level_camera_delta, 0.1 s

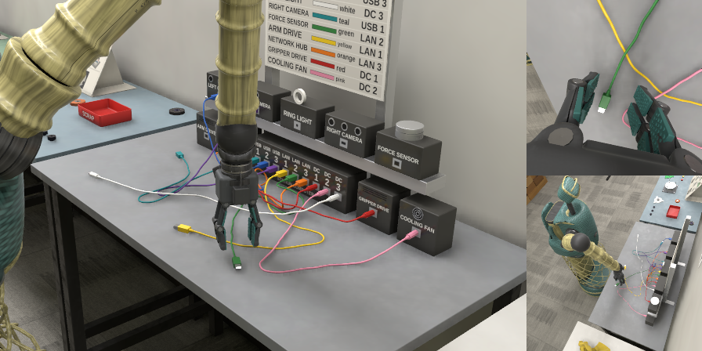R -46 701 1303, 1 100 -3, 97 0 26, 56. Camera 751, 1 39 92, 100 -1 0

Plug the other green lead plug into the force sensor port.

R496502495500505500500
